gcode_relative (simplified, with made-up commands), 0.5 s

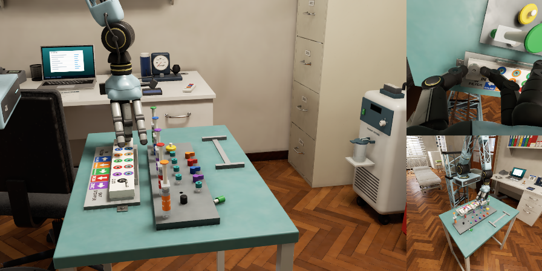R 489 -49 62, 0 0 -100, 3 -100 0, 26, tips 0 -26 176, 30 124 158, 0 23 178, -30 124 157. Camera 395 -1228 466, 25 91 -34, 96 -27 -1

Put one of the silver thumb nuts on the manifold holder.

G91 G1 X-0.5 Y0.6 Z0.2 A0.4 B0.1 C-30.0 S6.9
M100 (thumb) 0.0 10.0 -3.6
M100 (index) 0.0 -8.2 6.3
M100 (middle) 0.0 -15.9 -6.7
M100 (ring) 0.0 -7.5 6.6
